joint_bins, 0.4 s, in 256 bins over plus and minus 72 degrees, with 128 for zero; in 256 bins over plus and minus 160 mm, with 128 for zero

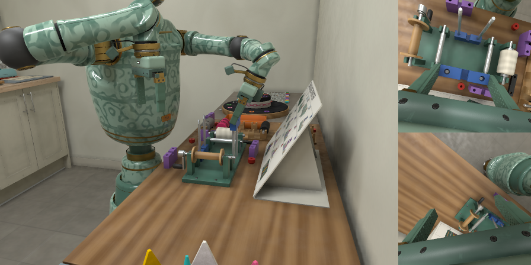R joints 99 76 -77 128 -125 126 -56, 363 -331 260, 0 0 -100, -90 43 0, 110. L joints 94 0 -92 57 149 -115 111, 475 -39 168, -39 -10 -91, -26 97 0, 89. Torso joints 321. Base. Camera 883 -932 424, -50 81 -30, 85 52 -3

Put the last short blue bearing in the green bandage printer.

128 128 128 128 128 128 128 255 116 126 127 122 114 137 118 188 128 128 128 128
